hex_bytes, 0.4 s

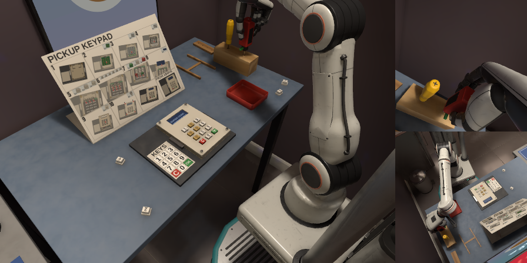R 204 511 1035, 1 100 -3, 73 2 69, 40, tips 23 35 177, 33 96 178, 9 96 178, -14 61 79, -31 59 72. Base. Camera 1542, 1 73 69, 100 -1 0

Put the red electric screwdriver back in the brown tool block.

8008008008008008008B07F27578058018B28038018B38068037E685A7FF7EC848800800800
